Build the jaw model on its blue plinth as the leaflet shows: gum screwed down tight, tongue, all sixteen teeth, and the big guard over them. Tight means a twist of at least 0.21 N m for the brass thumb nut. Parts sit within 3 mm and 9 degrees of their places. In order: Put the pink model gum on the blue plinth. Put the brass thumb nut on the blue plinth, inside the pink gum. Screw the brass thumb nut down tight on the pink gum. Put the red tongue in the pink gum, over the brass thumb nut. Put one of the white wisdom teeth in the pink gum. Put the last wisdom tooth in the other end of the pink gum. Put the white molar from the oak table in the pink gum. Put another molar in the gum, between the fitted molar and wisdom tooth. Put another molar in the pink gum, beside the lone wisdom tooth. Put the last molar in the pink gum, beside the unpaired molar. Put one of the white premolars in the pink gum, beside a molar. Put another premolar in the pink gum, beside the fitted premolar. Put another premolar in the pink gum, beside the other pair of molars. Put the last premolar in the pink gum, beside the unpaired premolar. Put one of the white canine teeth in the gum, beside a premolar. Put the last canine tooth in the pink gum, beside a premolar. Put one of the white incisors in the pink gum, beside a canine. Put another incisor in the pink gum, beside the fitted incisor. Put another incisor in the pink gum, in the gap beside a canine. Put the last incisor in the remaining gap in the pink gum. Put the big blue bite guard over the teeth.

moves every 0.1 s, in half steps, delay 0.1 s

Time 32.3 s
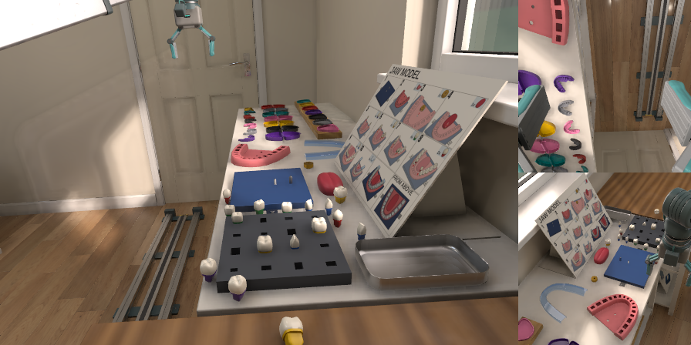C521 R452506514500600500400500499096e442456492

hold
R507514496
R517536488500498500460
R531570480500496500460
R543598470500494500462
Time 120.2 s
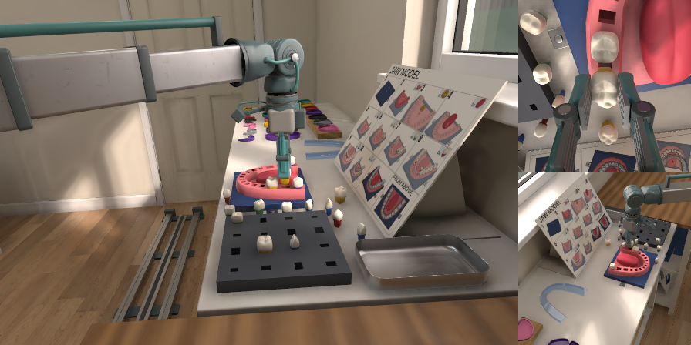C521 R510564422500600499516501599023e489507408

hold
hold
R500504500
R502510499501498502500
R502514499
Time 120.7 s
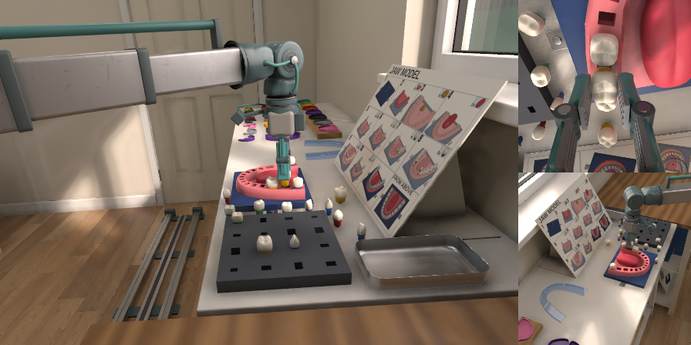C521 R510565422500600500516500599023e489508408

R502514499
R500514500
R500514500
R500514500
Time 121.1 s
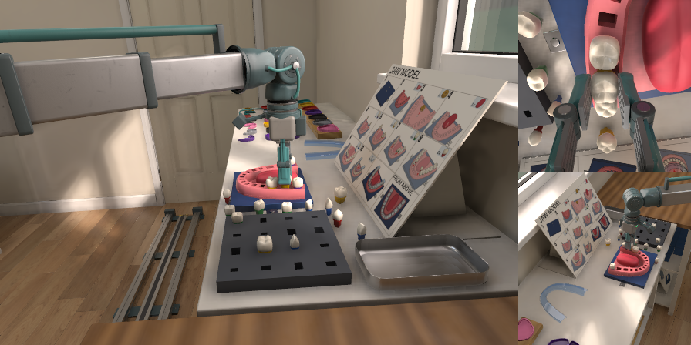C521 R510567422500600500515500599023e490510408

R500512500
R500508500
hold
hold
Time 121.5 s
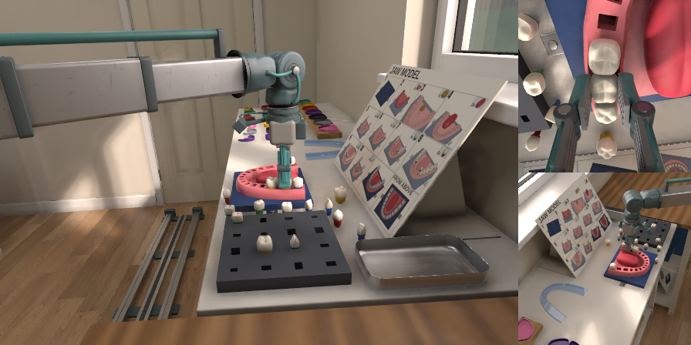C521 R510569422500600500515500599023e490512408

R500502500500500500510
R500502500500500500507
hold
hold
R500496500
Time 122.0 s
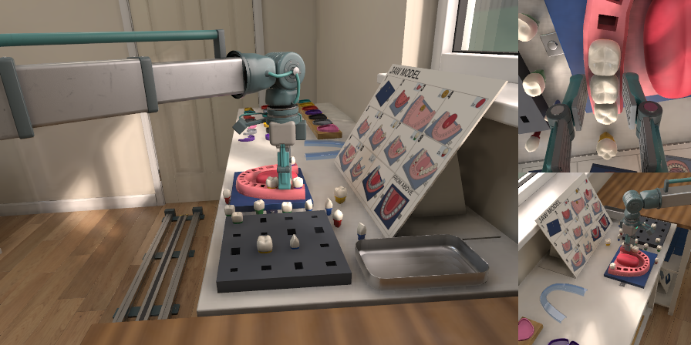C521 R510570422500600500515500599030e490512408

R500480500
R504464499500496500504
R522460495500484500500
R548466491500466500500
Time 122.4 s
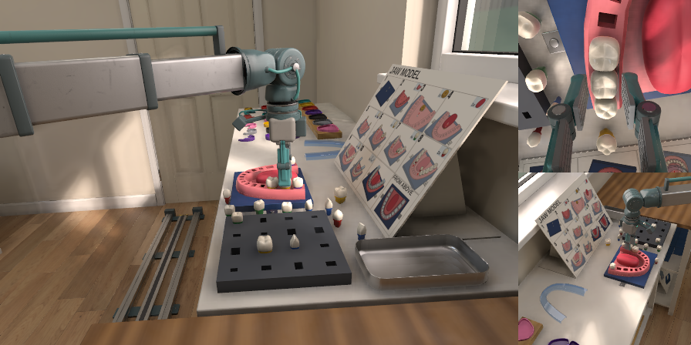C521 R510567422500600500515500599031e490510408

R580480487500442500500
R604490484500424500500
R615506480500416500500
R613518481500418500500
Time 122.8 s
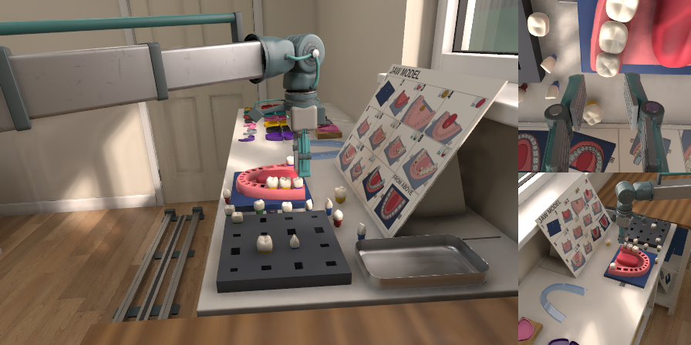C521 R519562421500600500492500600035e501506407

R587532485500434500500
R558536490500456500500
R528528495500478500500
hold
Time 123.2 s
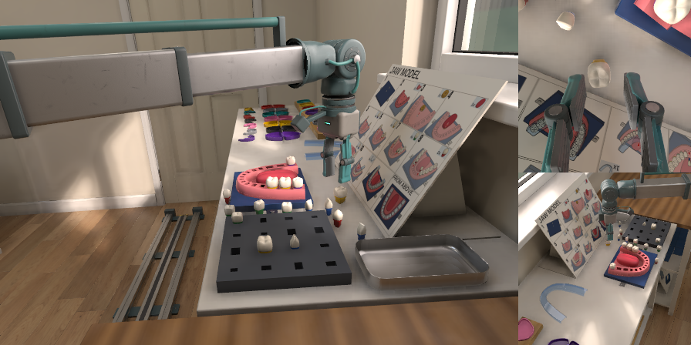C521 R538567417499600500447500585035e517510405

hold
hold
R500512500499502498500
R500526500499504498500
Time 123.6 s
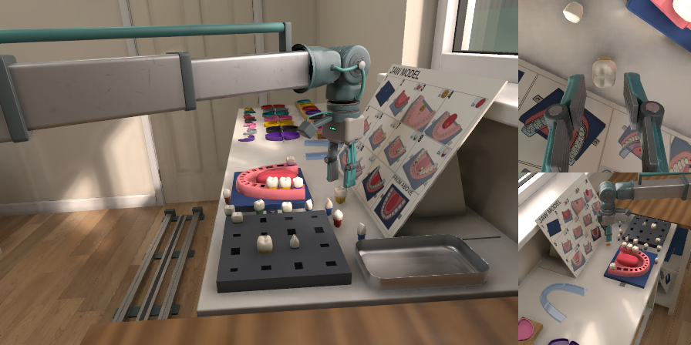C521 R540568417499600500444500583035e518511405

R500534500
R500534500
R500524500
hold
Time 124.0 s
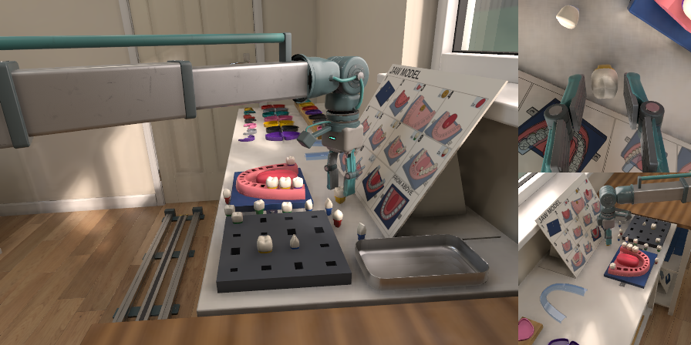C521 R540574417500600500445500584035e518515405

hold
hold
R500500500500500500465
hold
hold
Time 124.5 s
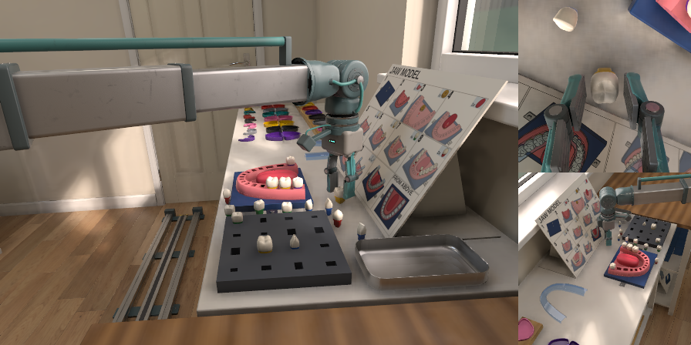C521 R540575417500600500445500584034e518517405

hold
hold
hold
hold
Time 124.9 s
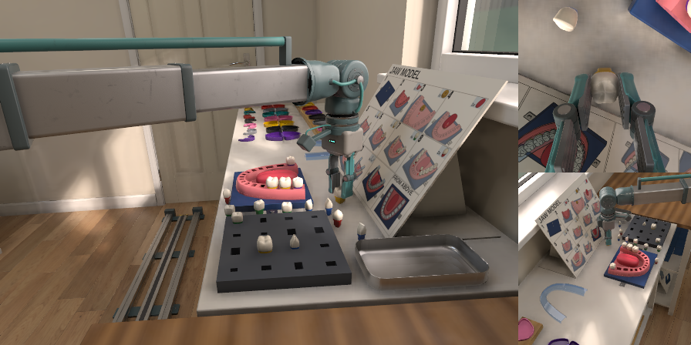C521 R540575417500600500445500584023e518517405

hold
R497476503
R493450511500504500500
R476426531500510500500
R457420556500516500500
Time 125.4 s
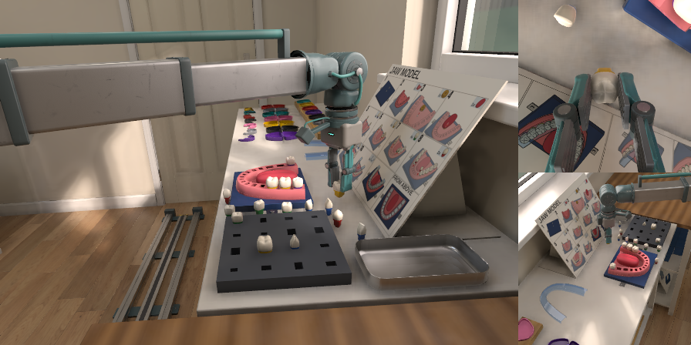C521 R539570418500600500446500584023e517514406

R438428583500522500500
R425446600500526500500
R417466608501530502500
R416484611499532503500
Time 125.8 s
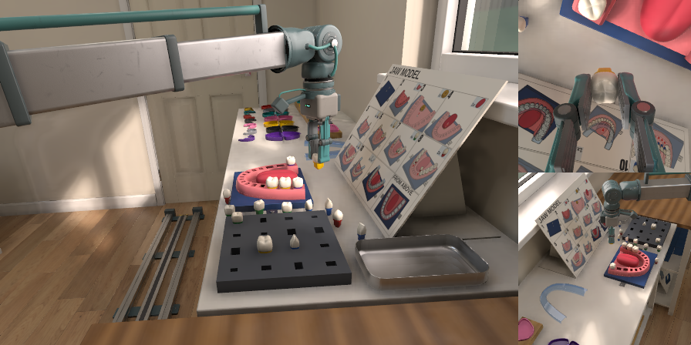C521 R528558432500600499458501591023e509503417

R416496611499532503500
R422506605501530502500
R437518585501524502500
R454526561501516502500
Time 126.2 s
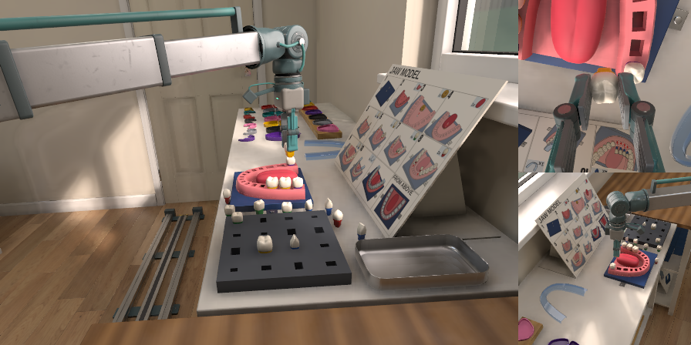C521 R514557451499600499476501597023e497501434

R475536533
R490540514500504500500
R497530503
hold
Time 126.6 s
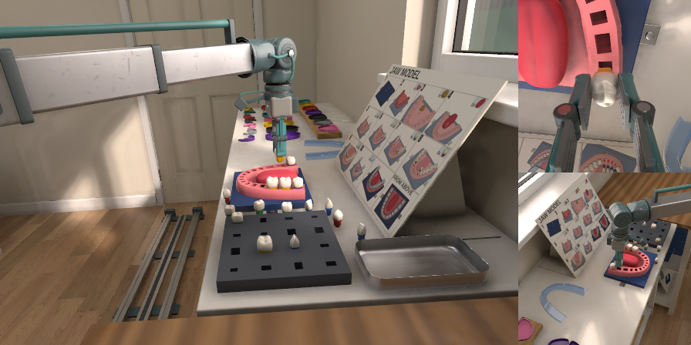C521 R510564457499600499481501598023e492506440

hold
hold
R500502500
R500506500502498499500
R501510502
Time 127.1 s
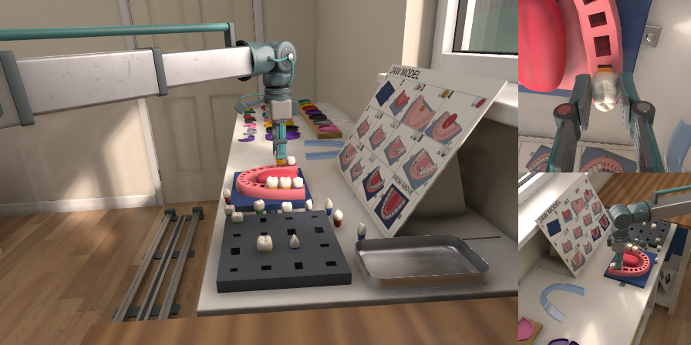C521 R509565457499600499481501598023e492508441

R500512500
R500514500500498500500
R500514500
R500514500
